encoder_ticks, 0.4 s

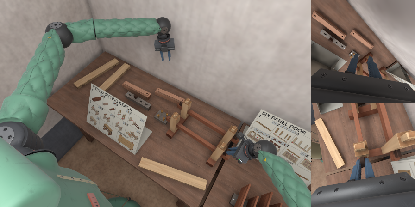R joints 90 53 -115 100 -68 49 116, 750 -240 209, -5 47 -88, 99 12 1, 12. L joints 90 50 -95 84 97 -78 75, 891 358 363, 2 -16 -99, 67 -73 13, 29. Torso joints 873. Base. Camera 234 -222 1193, 38 40 -83, 71 -70 -1
3070,2645,741,3184,1278,2604,3369,12,3069,2618,964,2999,3157,1155,2897,29,873,0,0,2048

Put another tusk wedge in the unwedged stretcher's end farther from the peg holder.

3052,2636,740,3172,1274,2590,3364,0,3069,2618,964,2999,3157,1155,2897,29,873,0,0,2048
